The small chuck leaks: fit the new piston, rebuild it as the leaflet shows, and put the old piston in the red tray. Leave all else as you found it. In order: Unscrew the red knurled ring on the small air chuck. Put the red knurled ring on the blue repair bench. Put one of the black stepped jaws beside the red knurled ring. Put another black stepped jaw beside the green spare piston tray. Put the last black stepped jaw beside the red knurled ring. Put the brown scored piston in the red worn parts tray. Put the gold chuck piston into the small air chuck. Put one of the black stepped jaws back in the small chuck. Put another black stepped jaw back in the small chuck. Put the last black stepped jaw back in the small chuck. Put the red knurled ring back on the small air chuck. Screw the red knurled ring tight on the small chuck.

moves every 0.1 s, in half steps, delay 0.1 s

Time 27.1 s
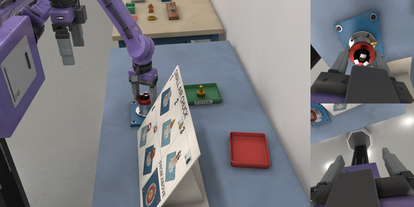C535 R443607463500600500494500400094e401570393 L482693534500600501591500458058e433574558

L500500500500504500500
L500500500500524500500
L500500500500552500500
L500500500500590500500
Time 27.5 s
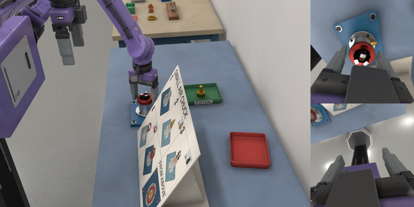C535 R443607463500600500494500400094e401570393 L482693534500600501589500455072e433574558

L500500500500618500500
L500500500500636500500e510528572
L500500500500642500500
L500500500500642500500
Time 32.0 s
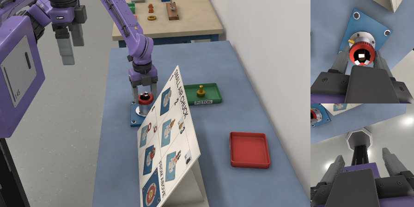C535 R443607463500600500494500400094e401570393 L482693534500600499409500458058e437592588

L500500500501358501500
L500500500500358500500e495456445
L500500500500358500500
L500500500500358500500
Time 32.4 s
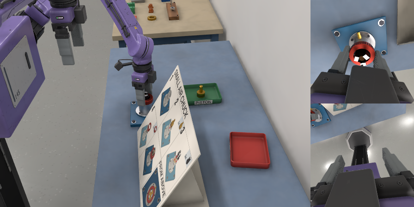C535 R443607463500600500494500400094e401570393 L482693534501600500474500403058e436584579

L500500500500358500500e491464435
L500498500500358500500
L500494500500362500500
L500492500500380500500
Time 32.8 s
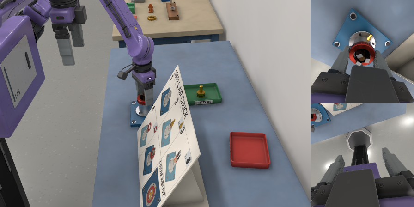C535 R443607463500600500494500400094e401570393 L482693534500600500557500418058e434577568

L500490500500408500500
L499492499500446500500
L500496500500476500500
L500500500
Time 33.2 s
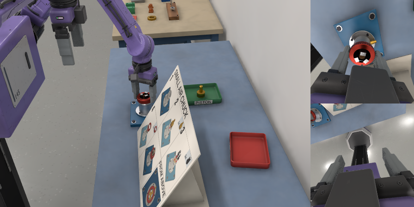C535 R443607463500600500494500400094e401570393 L482692534500600500590500457058e432573558

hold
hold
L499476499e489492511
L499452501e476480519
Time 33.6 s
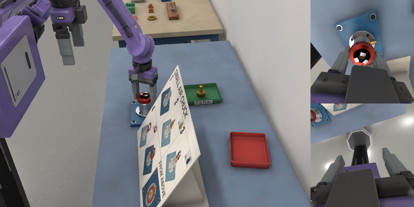C535 R443607463500600500494500400094e401570393 L482692534500600500591500458058e432573558

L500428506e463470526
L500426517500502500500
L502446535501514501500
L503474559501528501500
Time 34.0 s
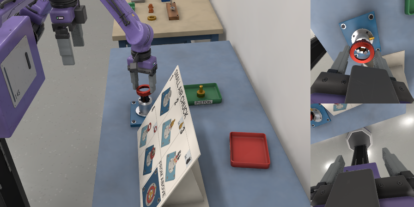C535 R443607463500600500494500400094e401570393 L482680536501600500590499457060e427569562

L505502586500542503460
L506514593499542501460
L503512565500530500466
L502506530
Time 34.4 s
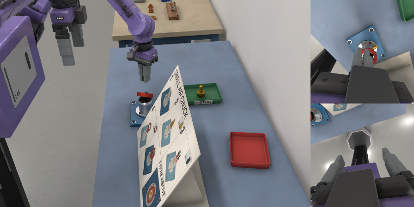C535 R443607463500600500494500400094e401570393 L483680549500600500578500438000e424569573

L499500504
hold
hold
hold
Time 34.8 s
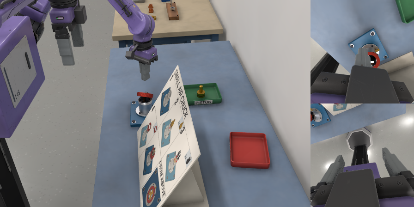C535 R443607463500600500494500400094e401570393 L483680551500600500576500435000e424570575

L500500503499500501540
L500502497493494504540
L500504489484490507540
L500506483477484511540
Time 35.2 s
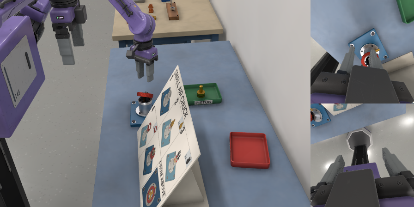C535 R443607463500600500494500400094e401570393 L483680551499600498577500437046e424570576

L500506483473482513532
L500506483472480514500
L501506482470480516500
L500504480470482516500
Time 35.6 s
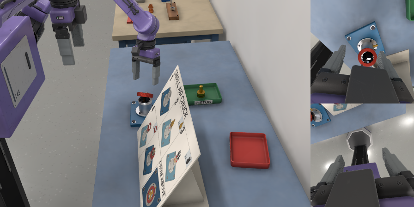C535 R443607463500600500494500400094e401570393 L482681548492598482584497446078e426575582

L500504480470482516500
L500504480472480514500
L501504482473480516500
L501504482473480516500
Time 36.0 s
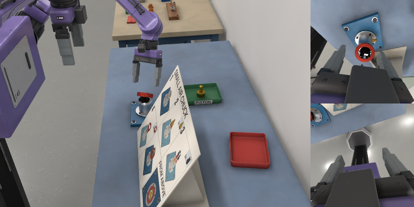C535 R443607463500600500494500400094e401570393 L483682544485591462591497458078e428582591

L500504483472482514500
L500506480473482513500
L498510479477484511500
L497522475484490507500
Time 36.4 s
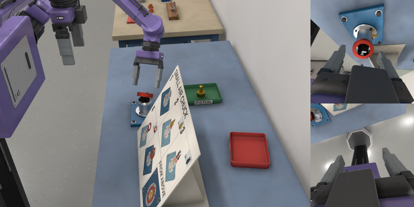C535 R443607463500600500494500400094e401570393 L483683541483584448594499467078e429587595

L494532472
L494534475e516522498
L496528479
L497516489
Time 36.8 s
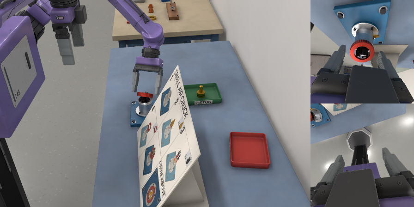C535 R443607463500600500494500400094e401570393 L482688537482581444595500470078e431592596

hold
hold
hold
hold
L500500500500500500460
